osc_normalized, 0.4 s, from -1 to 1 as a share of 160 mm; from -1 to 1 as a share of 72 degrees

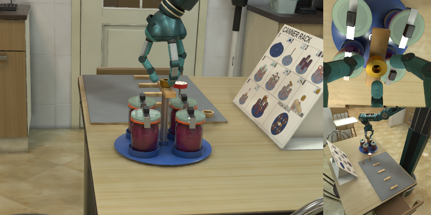R 317 -412 186, 7 -4 -100, 84 -53 8, 43, tips 0 -30 153, 26 15 152, -26 15 153. Base. Camera -172 -1592 509, 36 88 -30, 93 -36 5

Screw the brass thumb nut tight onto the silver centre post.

[0.001, 0.002, -0.006, -0.004, 0.004, 0.620, 0.42, 0.000, 0.000, 0.000, 0.000, 0.000, 0.000, 0.000, 0.000, 0.000, 0.000, 0.000, 0.000]
